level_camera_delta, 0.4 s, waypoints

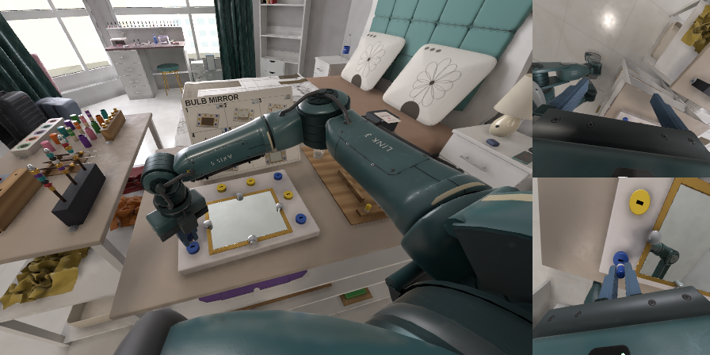R -190 444 270, -2 100 -1, 68 2 74, 13. L -413 243 28, 0 100 1, -50 -1 86, 110. Base. Head -26 42. Camera 1329, 0 67 74, 100 0 0

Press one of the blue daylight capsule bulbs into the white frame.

R498522501500500500487 L500500500500500500500 B500500500
